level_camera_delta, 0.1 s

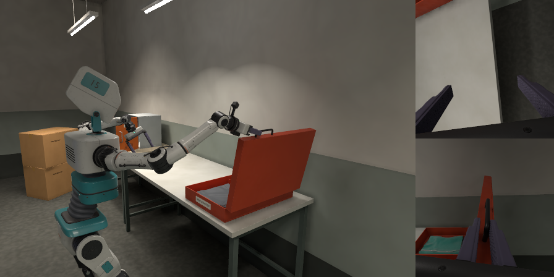R 243 211 1276, 74 30 61, 58 18 -79, 18. L -456 451 1865, 45 89 10, -70 42 -57, 126. Base. Camera 1512, 0 19 98, 100 -1 0

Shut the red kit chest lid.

R483494522494500496499 L500500500 B500500500
